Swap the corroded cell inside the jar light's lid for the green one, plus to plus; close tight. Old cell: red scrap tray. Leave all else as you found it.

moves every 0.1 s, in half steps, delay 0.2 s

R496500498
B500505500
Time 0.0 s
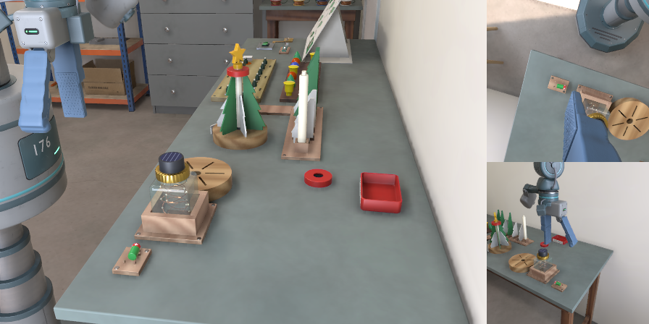C527 R439564411500600500514500599090e385433456

B500517500
B500532500
B500545500
R497500501 B500552500
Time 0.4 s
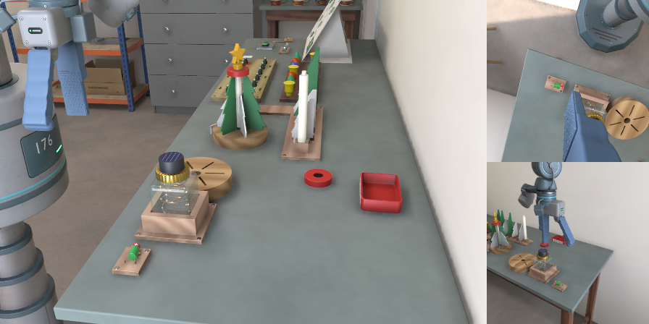C527 R440564418500600500514500599090e386433463

B500553500
B500547500
B500537500
B500523500
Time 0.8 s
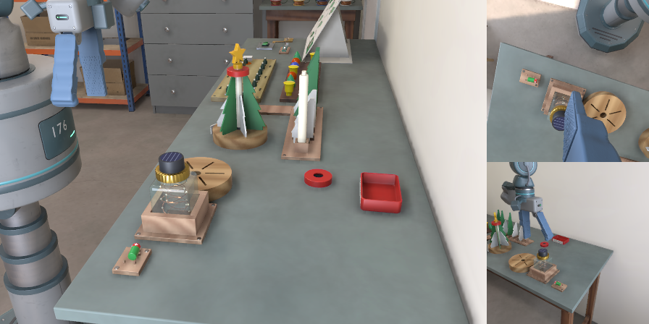C527 R442564440500600500514500599090e390433485

hold
hold
hold
hold
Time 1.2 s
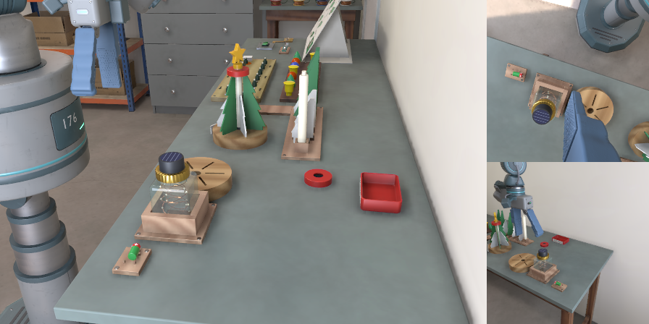C527 R444564445500600500514500599090e391434491

hold
R502500501500514500484
R503504497500530500500
R510508492497552501500
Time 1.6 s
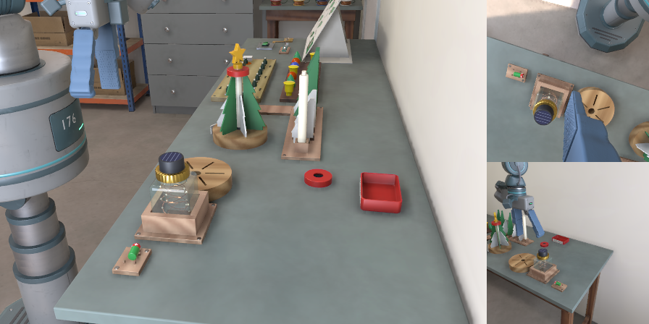C527 R444564445500600500518500598090e392434490

R514512489497572501500
R517516486497584501500
R518516484496590498500
R520516485496592498500
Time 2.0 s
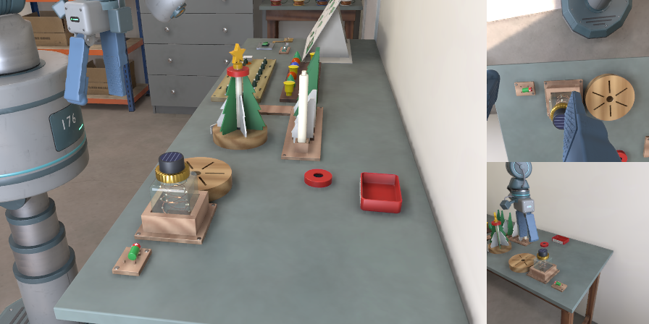C527 R447568442498600499564501577074e396436487

R520518485496592498500
R521520483496590498500
R521518483495590497500
R521516483495590497500
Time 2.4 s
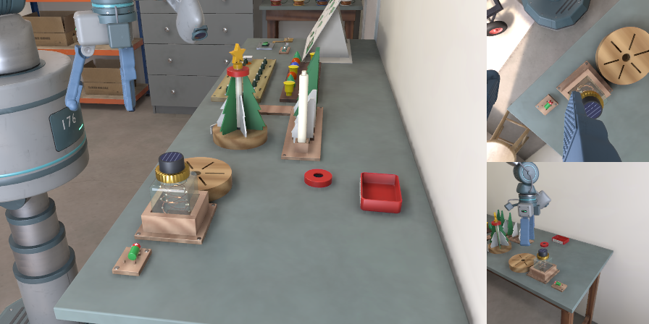C527 R452572438498600499598502518074e402440483

R521518483495590497500
R521518483495590497500
R521518483495592497500
R521518483494592495500
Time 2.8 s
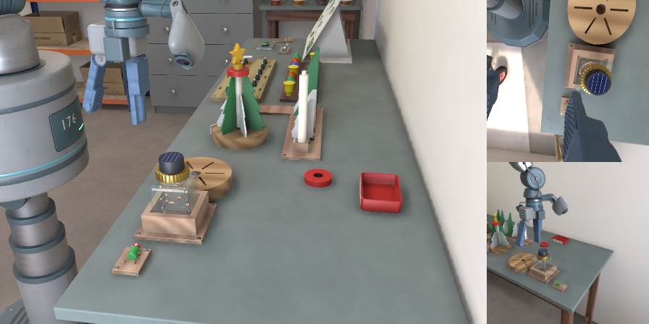C527 R457577434497600497587501451074e407444479

R519518482494590495500
R518518484494590495500
R520516485494590495500
R518516484494586495500
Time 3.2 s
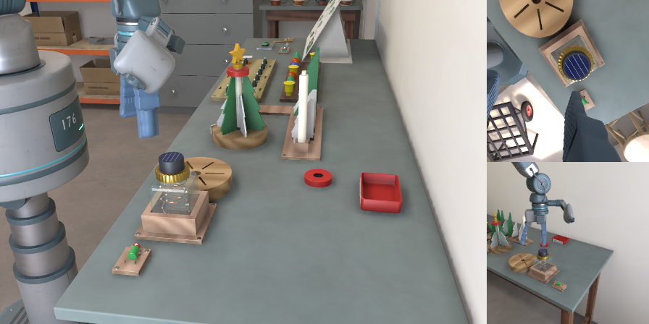C527 R461581430497600495544497410074e410447476

R515514487494580493500
R510510492496560494500
R506504496497540497500
R503500499498520499500
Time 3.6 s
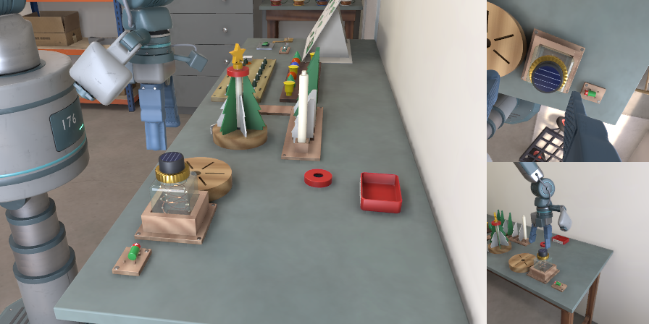C527 R466585427498600493479492403074e415451473

hold
hold
hold
hold
hold
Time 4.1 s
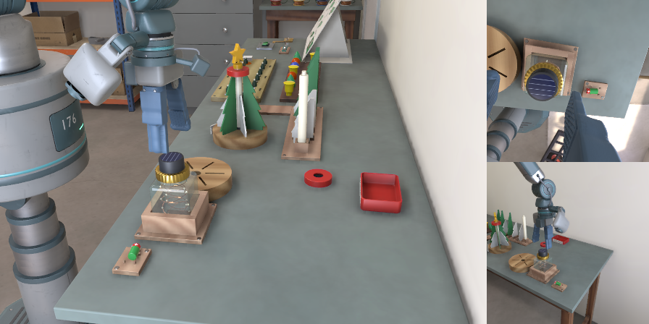C527 R466585426498600492470492405074e416452473

R496494505
hold
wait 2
R499510502
R501524503500498500500
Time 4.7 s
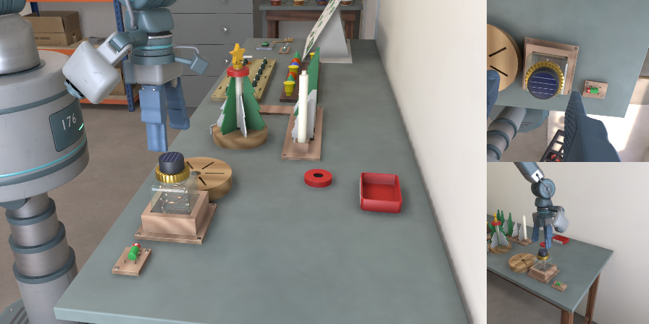C527 R466585427498600492470492405074e415451473

R502542501
R502552501501498498500
R500552504
R500544504500498500500
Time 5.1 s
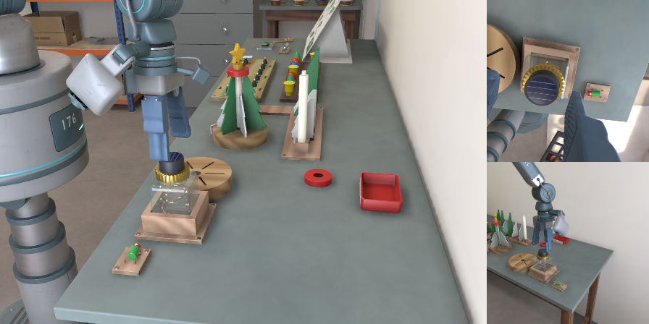C527 R466592427497600492471492405074e419456470

R499528506
R499514506
hold
hold
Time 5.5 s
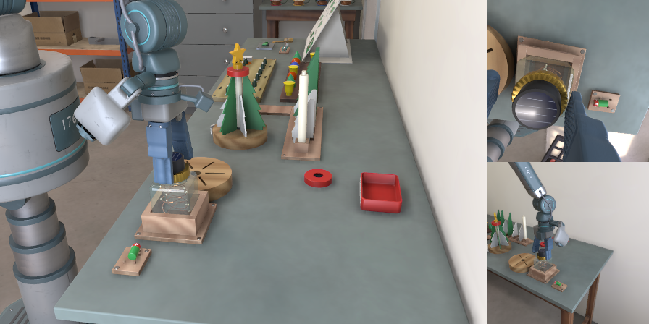C527 R467601427498600493472492404074e423460468

R499498502500500500474
hold
hold
hold
hold
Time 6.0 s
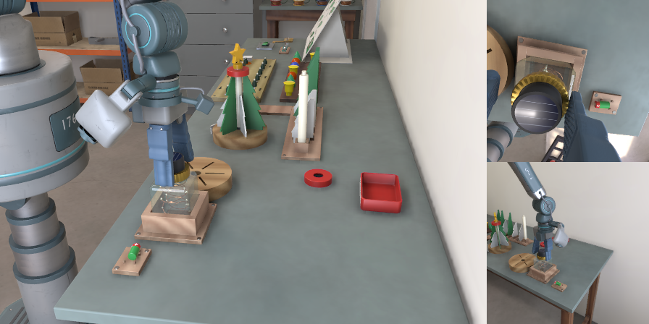C527 R467602427498600493472492404070e423460467

hold
hold
hold
R499498502500492500500
R502498501500484500500
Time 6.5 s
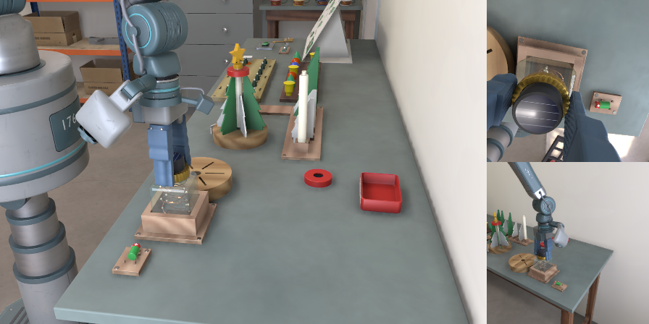C527 R467602427498600493472493404058e423460467

R506498501500472500500
R511498501500456500500
R514496502498438499500
R517496506498424499500
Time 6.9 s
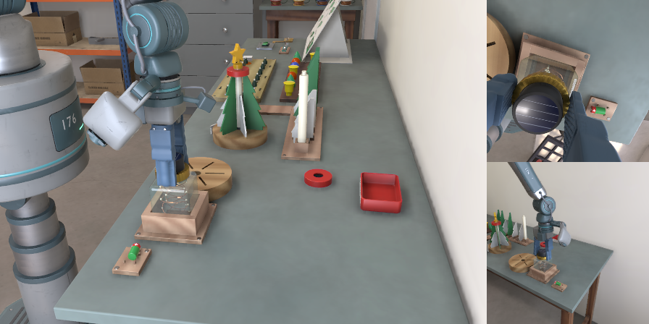C527 R468602427499600493489493401058e423461467

R520496509500412500500
R520496514501404498500
R518496517501400498500
R515496520501398498500
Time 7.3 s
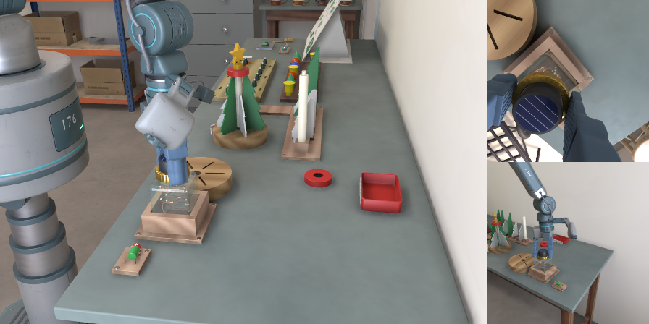C527 R473601429503600493556493417058e424461468

R511496525500398500500
R507496528500398500500
R502498529500398500500
R497498530502398501500
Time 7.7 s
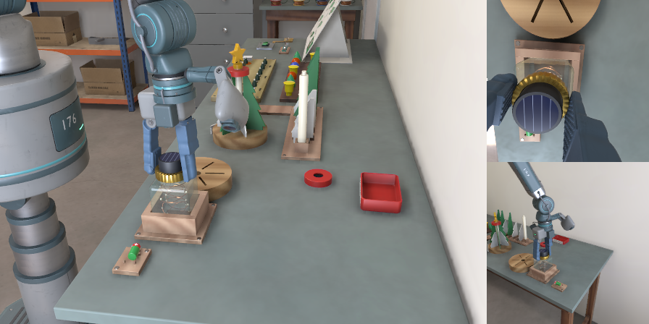C527 R476601433507600497595493471058e424461469

R492498527502398501500
R486498526502398501500
R483498523502398501500
R477498520502398501500
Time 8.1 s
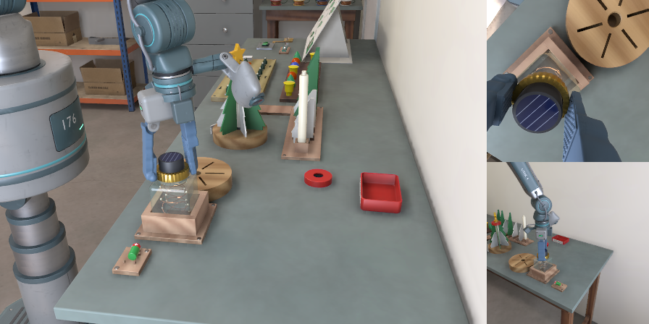C527 R475601438507600503589492546058e424460470

R475498515500398500500
R473498512499400502500
R472498507499400502500
R471498502501398503500
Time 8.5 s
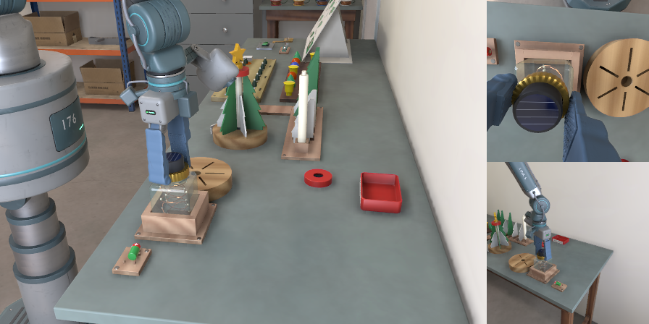C527 R470601442503600507522493597058e423459470

R471498496499398502500
R473498492499398502500
R477498487499400502500
R479498484499400502500
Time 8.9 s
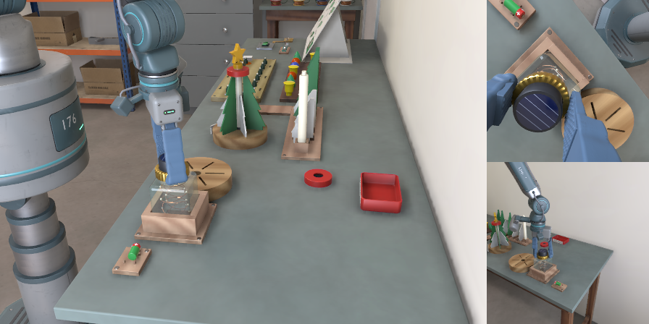C527 R465601441498600507456493589058e422458470

R483498479499398502500
R489498477497398501500
R493498477497400501500
R497498477497400501500
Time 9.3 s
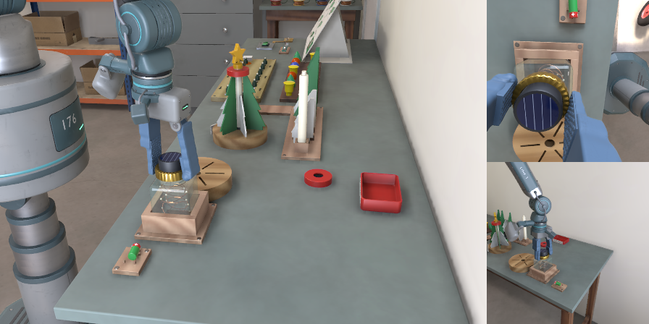C527 R461601437494600503406493533058e421458469

R503498475497398501500
R508498477497400501500
R510498483498416499500
R508498488498438499511
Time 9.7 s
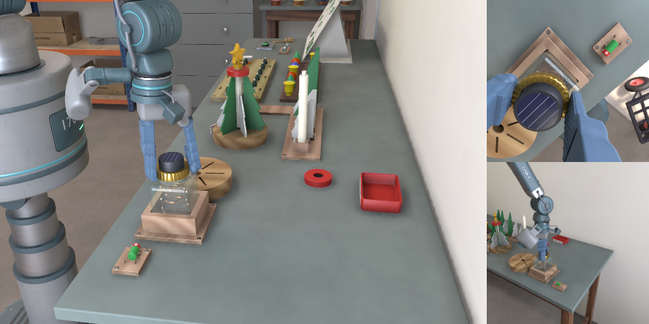C527 R462601431493600498410493458058e421459468

R504498495497466501500
R500498500
R497498501
hold
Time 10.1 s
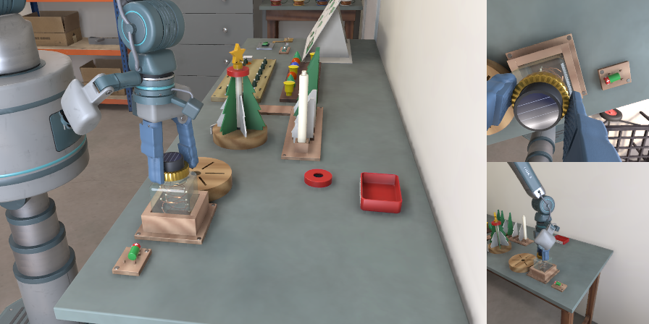C527 R463601429494600495433492427069e422459468

hold
R493498506501524498500
R486498511501552498500
R483496518500580500500
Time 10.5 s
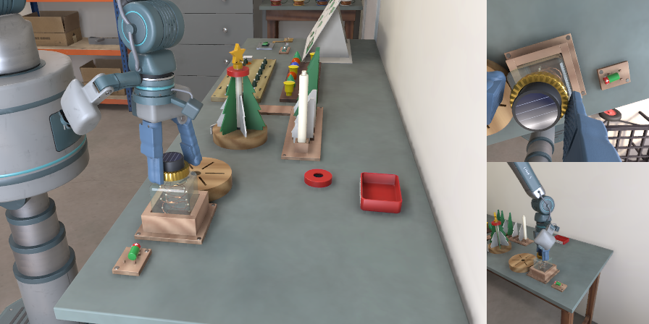C527 R463601429495600495427493432069e422459468

R486496526500600500500
R492496532500608500500
R498498534500608500500
R505498533500608500500
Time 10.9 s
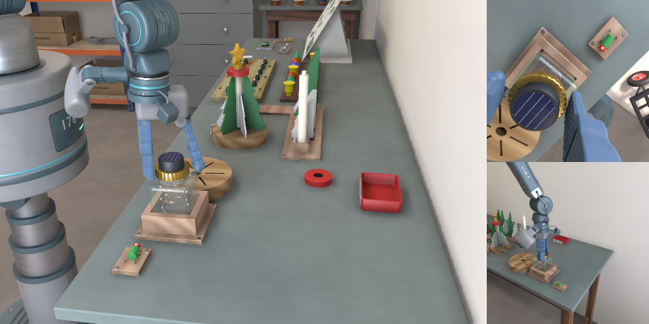C527 R460601433493600499401493485069e421458468

R510498531502608501500
R514498526503608499500
R520498523501608498500
R525496518500608500500
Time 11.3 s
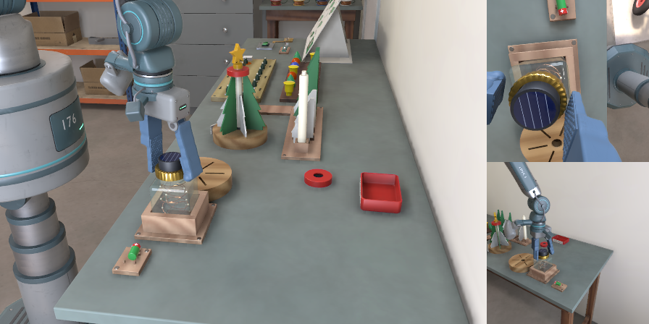C527 R462601440494600505422492562069e422458470

R527496513500608500500
R528498506501610498500
R528498502499608497500
R528498495499608497500
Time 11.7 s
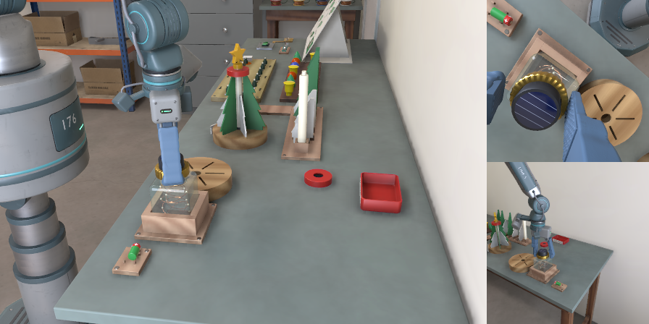C527 R469601443500600507503493600069e423458471

R527496488501608498500
R522496481501608498500
R517498477498608499500
R514498475498608499500
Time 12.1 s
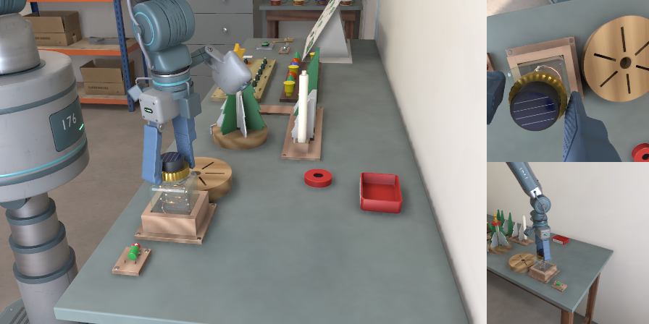C527 R475601440506600505575492565069e424460470

R508496473498608499500
R500496471498608499500
R495498473498608499500
R488498474498608499500
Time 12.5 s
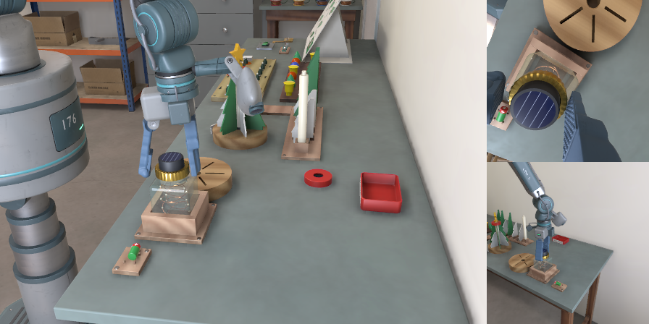C527 R477601434507600499599493489069e424461469

R483496475498608499500
R479496479498608499500
R474498484500610500500
R469498490500610500500
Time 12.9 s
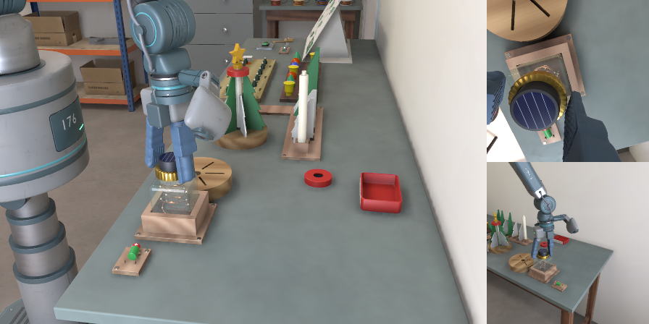C527 R474601428505600494559492420069e424461468

R469498497500606500500
R474496504499588502500
R481498507499564502500
R490498508500534500500
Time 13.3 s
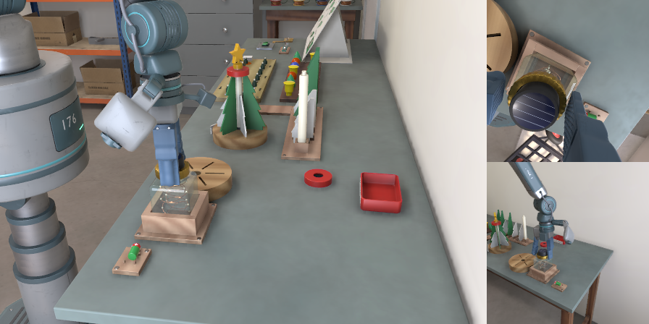C527 R468601426499600493486493401069e422460467

R495498506500512500479
hold
hold
hold
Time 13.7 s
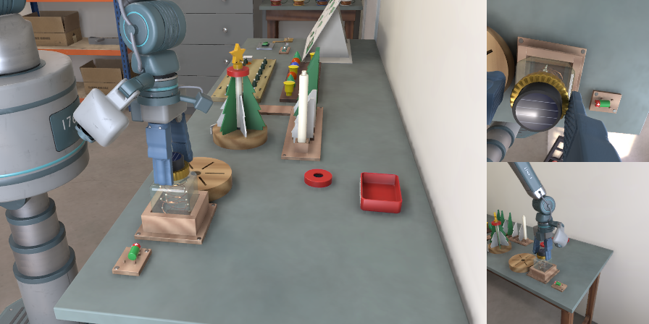C527 R466601427498600493471493405062e422460468

hold
hold
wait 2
R502496501500484500500
R507496499500466500500
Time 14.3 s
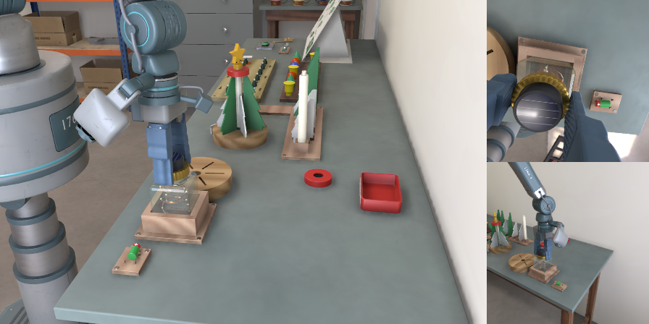C527 R467601427498600493471493405058e422460467

R513496500498446499500
R518496504498428499500
R521496507500412500500
R522496510498402499500
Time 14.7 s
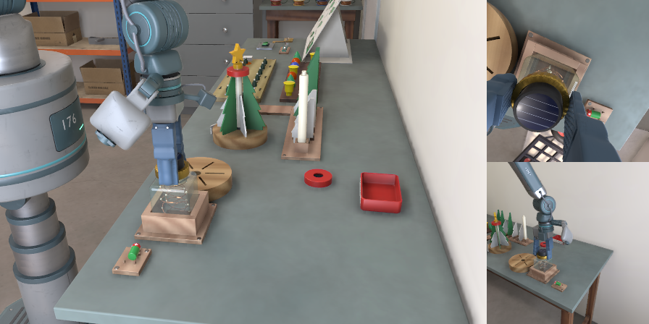C527 R470601427500600493510493401058e423460468

R521496516498398499500
R518496519500396500500
R513496524501396498500
R510496527501396498500
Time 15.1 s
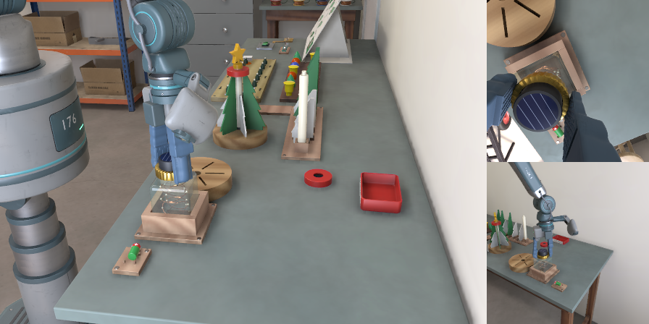C527 R474601430505600495576493436058e424460469

R505496528500396500500
R499496530500396500500
R493496530500396500500
R487496527502396501500
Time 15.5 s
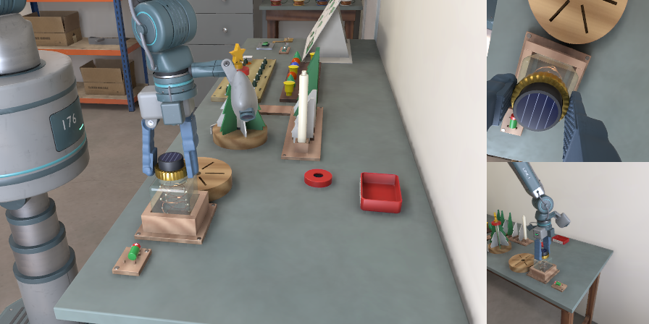C527 R476601436508600499599493509058e424460470

R484496526502396501500
R479496521502396501500
R475496517502394501500
R472496513501396503500
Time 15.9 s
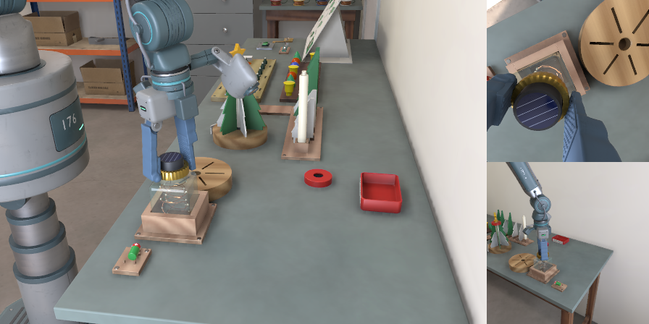C527 R473601441506600505563493577058e423459471

R470496508501396503500
R470496504501396503500
R470496497499396502500
R473496492499396502500
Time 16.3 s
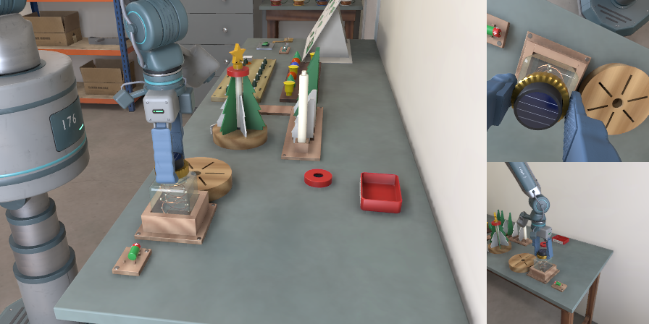C527 R468600442500600507488493599058e422458470

R475496486499396502500
R479496484499396502500
R483496479499396502500
R487496476497396501500
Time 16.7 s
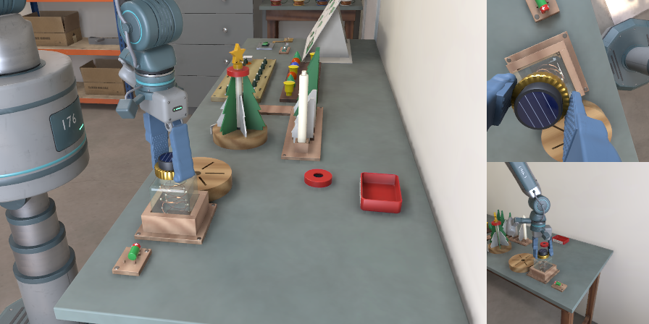C527 R463600439495600505421493561058e421458470

R492496474497398501500
R498496475497398501500
R505496476497396501500
R508494477497398501500
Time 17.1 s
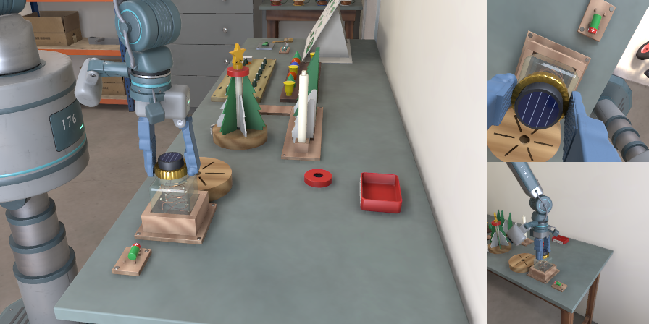C527 R461600434493600501400493497058e421458469

R510496483498414499500
R509496489500436500500
R504492495498466499500
R500486500
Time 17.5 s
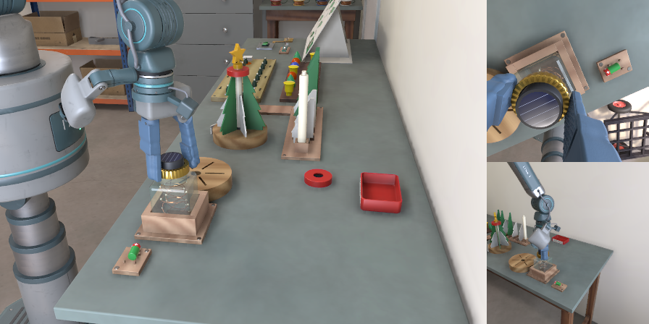C527 R463600429494600495429493430058e422459468

hold
R498494504
hold
hold
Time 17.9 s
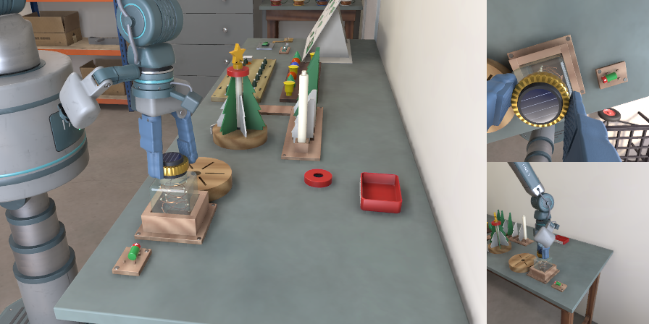C527 R464598429495600494432492427058e421458469

R497490501
R497480501
R499464502
R502452496502504501500
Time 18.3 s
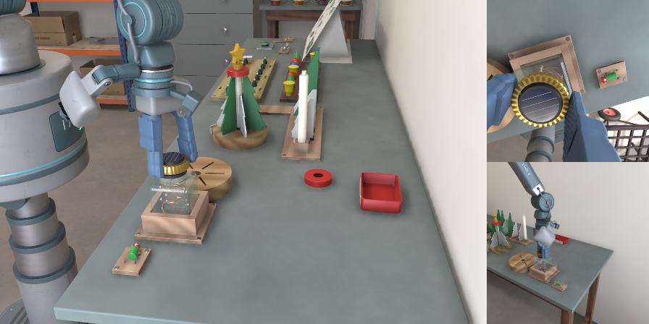C527 R464597429495600494432492427058e420457469

R507450481502516501500
R512460464500530500500
R521492444500544500500
R525528432500552500500
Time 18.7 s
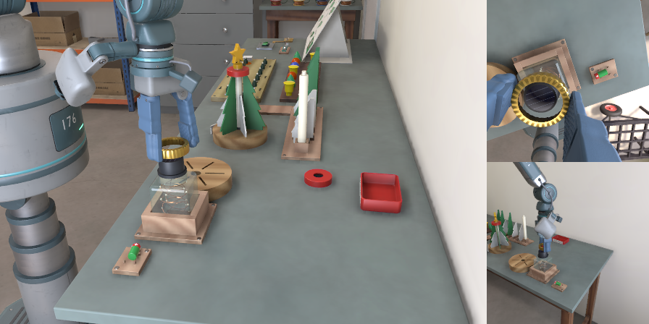C527 R465587425494600495424493436058e417454470

R526562433499550502500
R524580438497546501500
R520592447498542499500
R517598453499536497500
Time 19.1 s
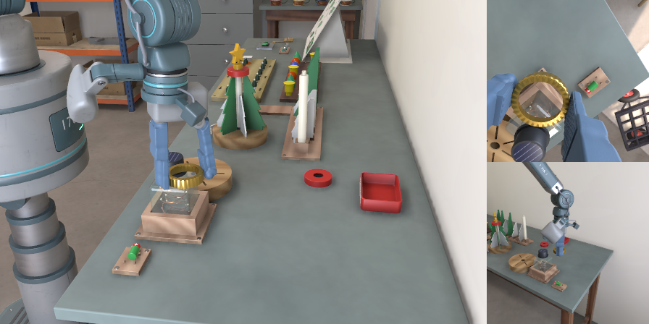C527 R471599410491600499406491468058e425469458

R513596462497530497500
R511588472496526498500
R508566484498518499500
R503546493498508499500
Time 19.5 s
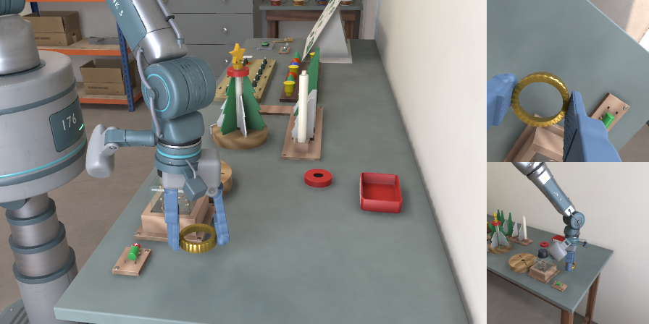C527 R474618402492600500401492490058e429484450

R499524497
R497510501
R499504502
R499504502500500500510
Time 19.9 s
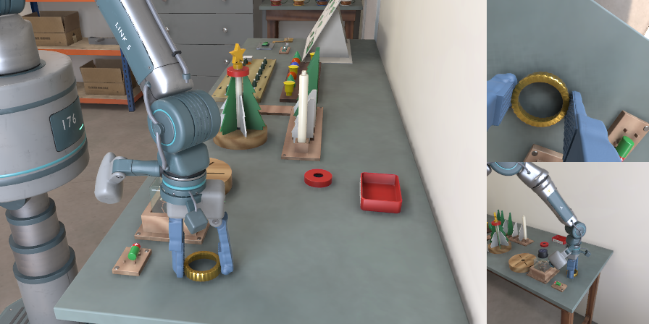C527 R475626400492600500400492496058e432494447

hold
hold
hold
hold
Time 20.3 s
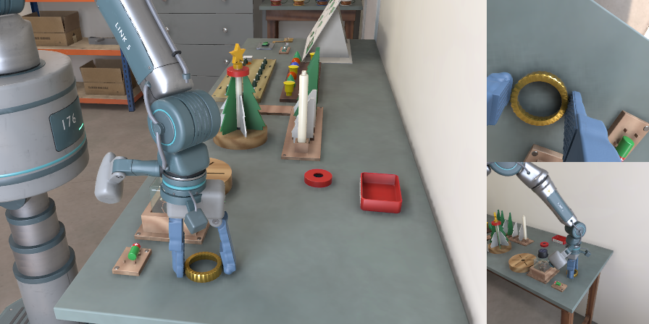C527 R475626400492600500400492496069e432495447

hold
R497496501
R497484503
R493458510494500499503
R489432519487500499491
R485412533477500498500
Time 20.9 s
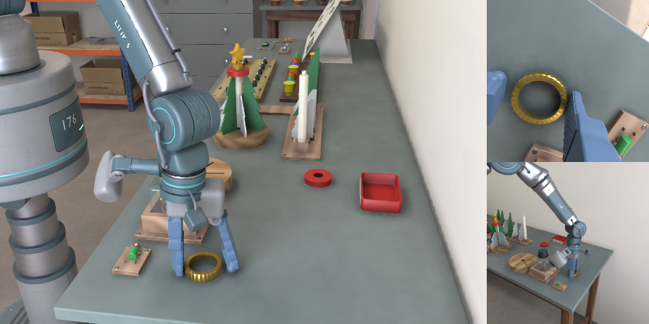C527 R475625400492600499400492496069e431494447

R483404543468500498500
R480408553461500498500
R480418557461500498500
R480428557463500499500
